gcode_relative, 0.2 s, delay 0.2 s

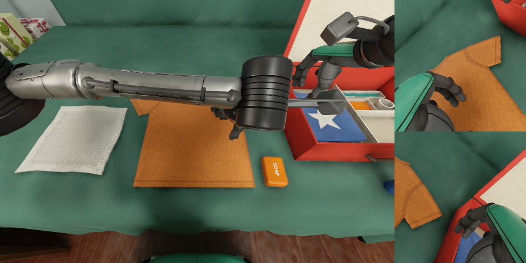R 591 -263 174, 0 0 -100, 100 -2 0, 45, tips 15 17 125, 24 77 125, 6 77 125, -10 40 66, -21 39 60. L 522 -85 122, 0 1 -100, -100 2 0, 45, tips 15 -17 124, 24 -77 125, 6 -77 125, -10 -40 66, -21 -39 59. Base. Head 0 27. Camera 297 0 433, 55 0 -83, 0 -100 0

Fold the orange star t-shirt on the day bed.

T1 G91 G1 X21.9 Y11.9 Z-20.0 A0.0 B0.0 C0.0 S45.2
T2 G91 G1 X-16.9 Y-11.2 Z-13.4 A0.0 B0.0 C0.0 S44.7
